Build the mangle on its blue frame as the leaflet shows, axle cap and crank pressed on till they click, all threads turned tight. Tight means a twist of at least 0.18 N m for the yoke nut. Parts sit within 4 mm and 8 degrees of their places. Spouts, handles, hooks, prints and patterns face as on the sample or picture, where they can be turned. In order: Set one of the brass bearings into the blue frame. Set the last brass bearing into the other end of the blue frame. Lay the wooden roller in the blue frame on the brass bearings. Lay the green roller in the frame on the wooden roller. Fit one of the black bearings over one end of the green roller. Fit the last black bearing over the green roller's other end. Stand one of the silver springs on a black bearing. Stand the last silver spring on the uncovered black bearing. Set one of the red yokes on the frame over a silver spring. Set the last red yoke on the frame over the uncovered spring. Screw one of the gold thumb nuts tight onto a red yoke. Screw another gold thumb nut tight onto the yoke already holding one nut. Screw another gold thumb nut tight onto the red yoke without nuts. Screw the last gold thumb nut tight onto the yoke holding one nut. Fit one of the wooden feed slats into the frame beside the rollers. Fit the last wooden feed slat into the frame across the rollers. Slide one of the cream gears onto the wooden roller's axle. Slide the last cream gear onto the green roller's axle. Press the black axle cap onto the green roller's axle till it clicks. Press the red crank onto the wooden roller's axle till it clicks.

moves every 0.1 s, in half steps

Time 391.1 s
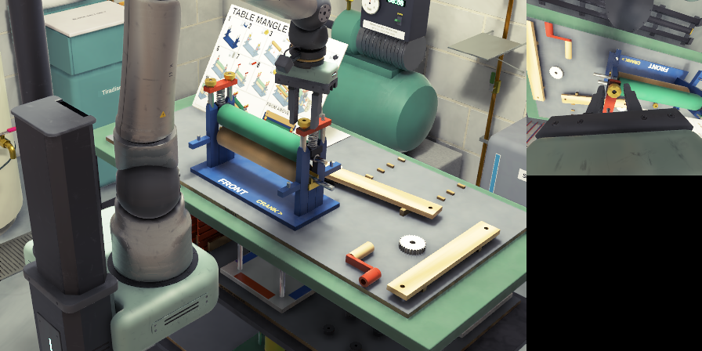C530 R524669595500600500411500545034e464578536

R501500502500394500500
R500500500500390500500
R500500500500392500500e505502493
R500502500500392500500
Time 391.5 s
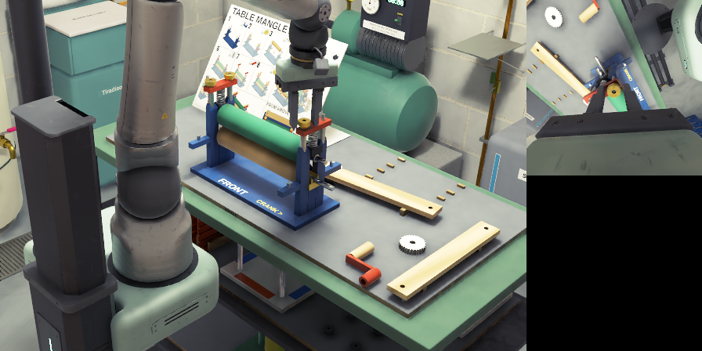C530 R524669595500600500409500458034e465578535

R498500501500390500500e508502494
R500500500500390500500
R500500500500392500500
R500500500500392500500e521504481
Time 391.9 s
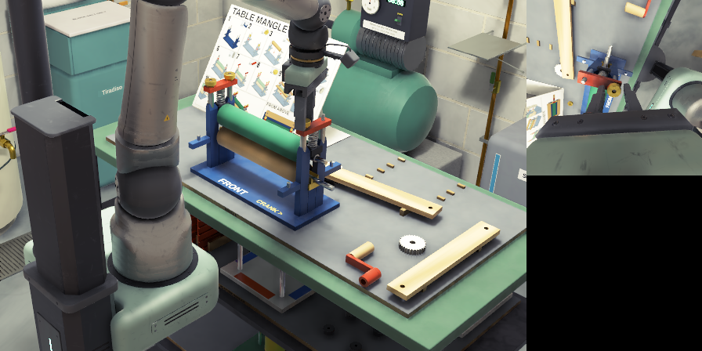C530 R524670595500600500470500405034e468579532

R500500500500390500500
R500500500500390500500
R502500499500392500500e546516458
R500500500500392500500
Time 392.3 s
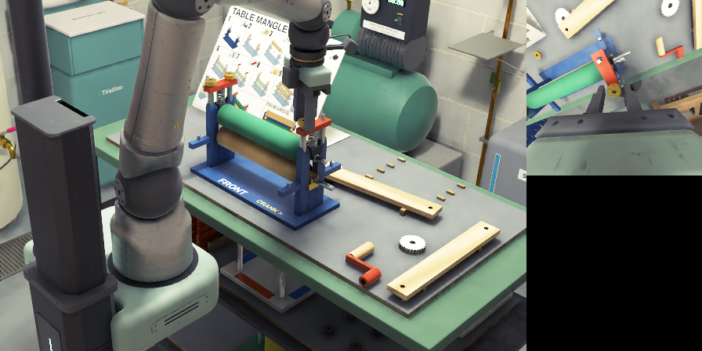C530 R524670595500600500551500414034e476581524

R498500501500392500500
R500500500500392500500
R502500499500392500500
R500500500500392500500
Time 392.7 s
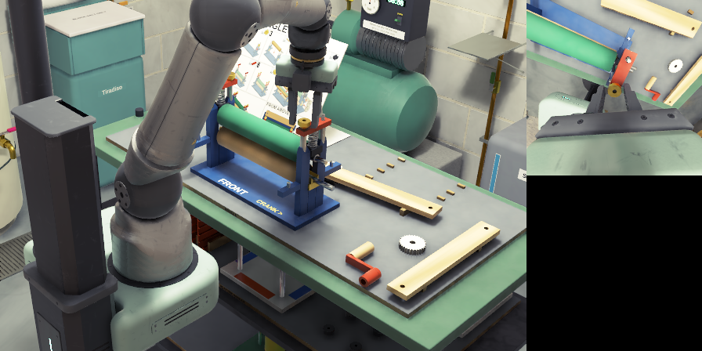C530 R524670595500600500598500481034e492590513

R500500500500392500500
R500500500500392500500
R500500500502392499500
R500500500502392499500
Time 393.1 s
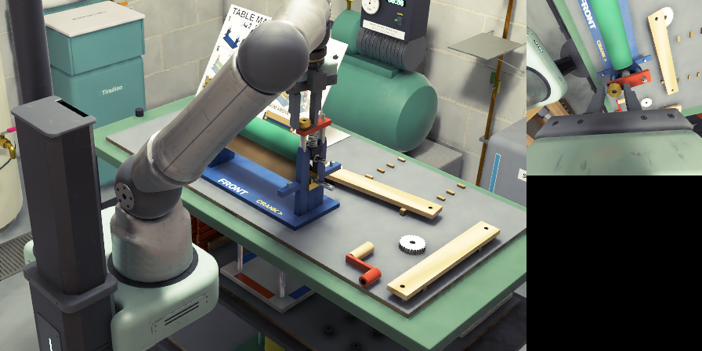C530 R524670595500600501580500560034e509602506

R500500500499392498500
R500500500499392498500
R500500500500392500500
R500500500500392500500
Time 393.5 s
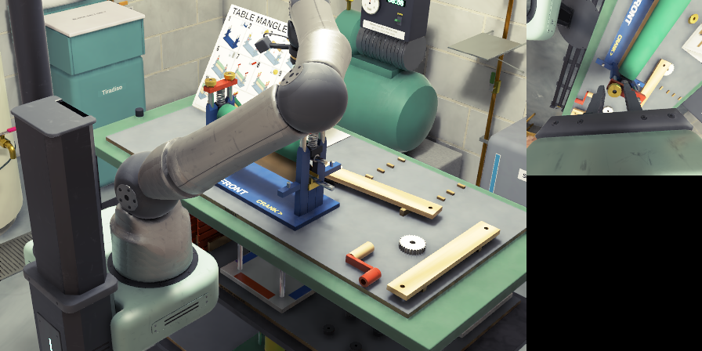C530 R524669595500600500509500600034e523617504

R498502501500392500500
R498502501500390500500
R500500500500390500500e526534510
R500500500500400500500e501500502
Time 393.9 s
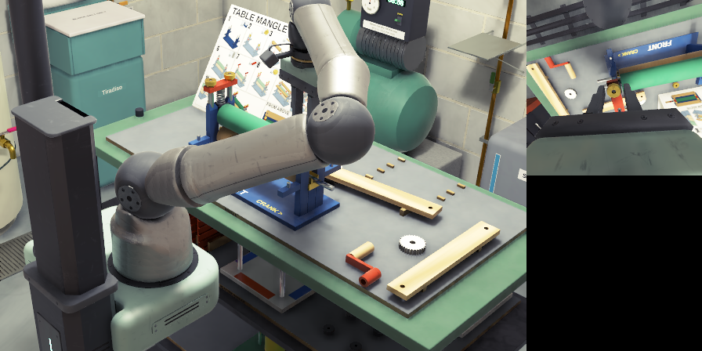C530 R524670595500600501432499573034e533628507

R499500498499438498500e493490498
hold
R500500500500498500500
hold
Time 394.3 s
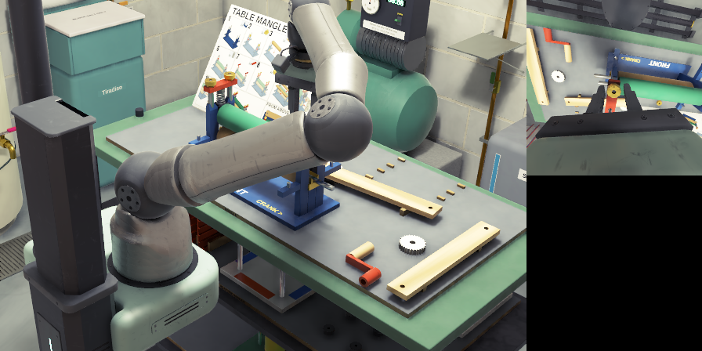C530 R524670595500600500414500552034e532627506

R500500500500500500466
hold
hold
hold
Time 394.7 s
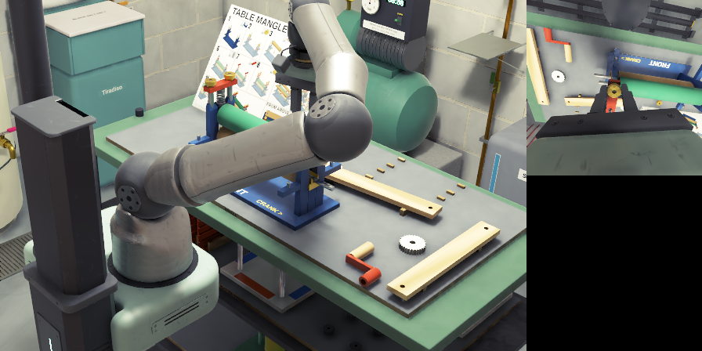C530 R524670595500600500414500551025e532627506

R500500500500508500500
R500500500501544502500
R500500500501582502500
R500500500500600500500
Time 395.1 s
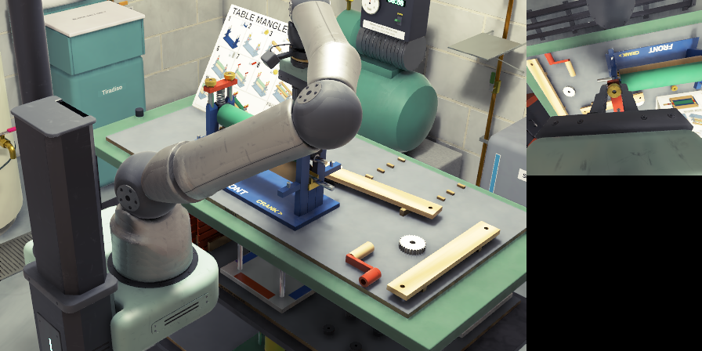C530 R524670595500600500443500582025e527621505

R500500500500604500500
R500500500501602502500
R500500500501602502500
R500500500500602500500
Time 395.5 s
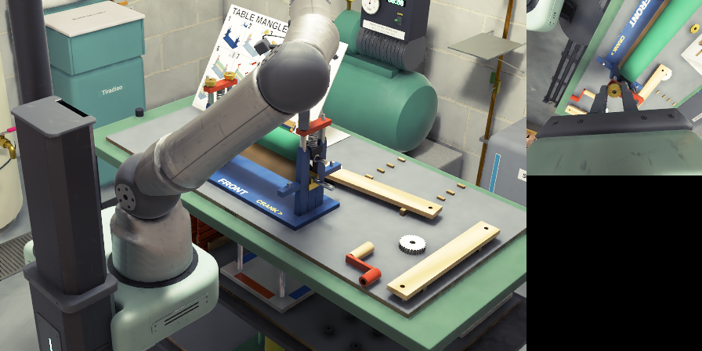C530 R524670595500600500519500598025e515607505

R500500500500602500500
R500500500500602500500
R500500500500602500500
R499500498500602500500
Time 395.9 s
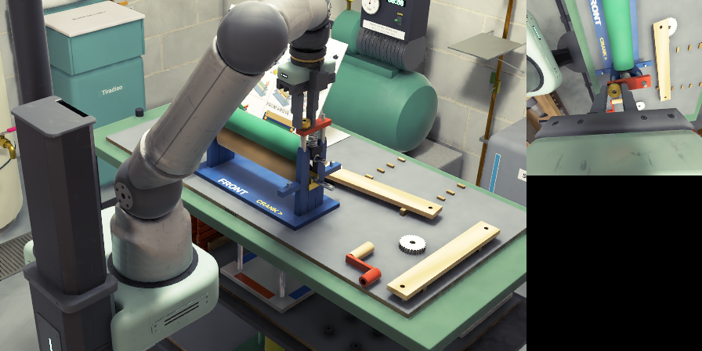C530 R524670595500600500583500556025e500595510

R499500498500604500500
R499500498500604500500
R499500498500602500500
R499500498500600500500e429464549
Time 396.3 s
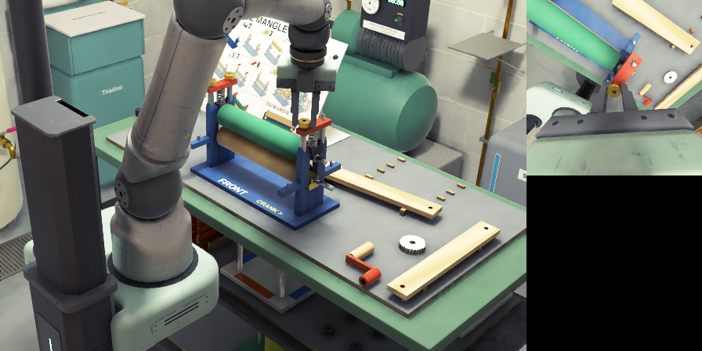C530 R524670595500600500598500480025e484585518

R499500498500602500500
R499500498500602500500
R499500498500602500500
R499500498500602500500
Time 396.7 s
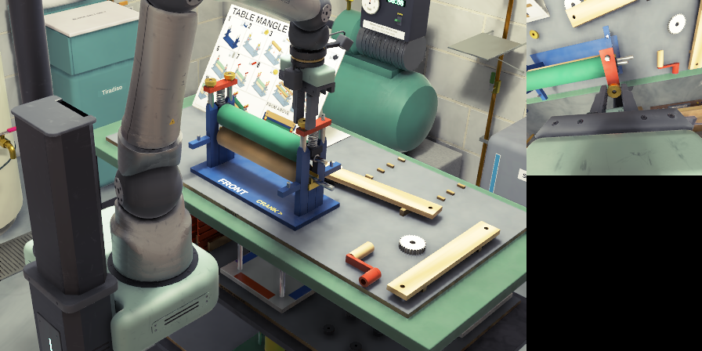C530 R524670595500600500555500416025e471580529

R499500498500602500500
R497500500500602500500e476496524
R497500500500602500500
R497500500500602500500
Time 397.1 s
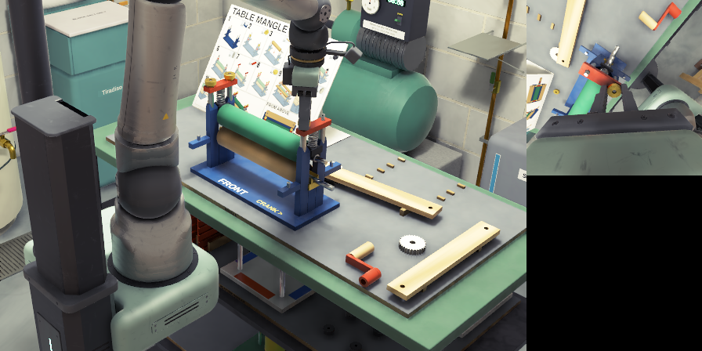C530 R524670595500600500479500402025e466579534

R497500500501602502500
R497500500501602502500
R497500500500602500500e490498510
R498500501500602500500
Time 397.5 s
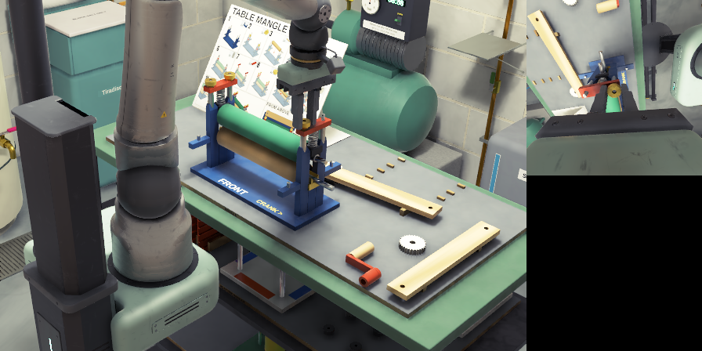C530 R524670595500600500416500446025e464578536

R498500501500602500500
R498500501500602500500
R498500501500602500500
R498500501500602500500
